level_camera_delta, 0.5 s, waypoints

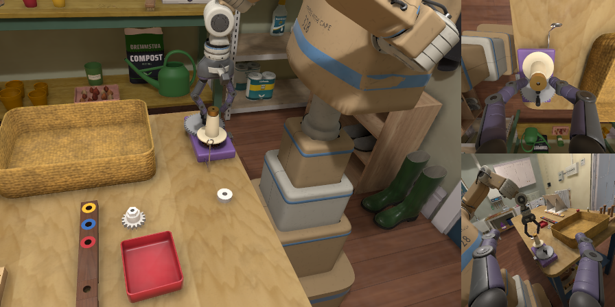R -32 293 1133, -15 7 -99, -93 33 16, 126, tips 0 -74 146, 0 74 147. L -5 488 777, 0 100 -1, -94 0 -34, 36, tips 0 27 146, 0 -26 147. Base. Camera 637, 5 63 77, 100 -8 0

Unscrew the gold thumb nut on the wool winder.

R500500500500500500500 L500500500500622500501t500500501i500500500 B500500500
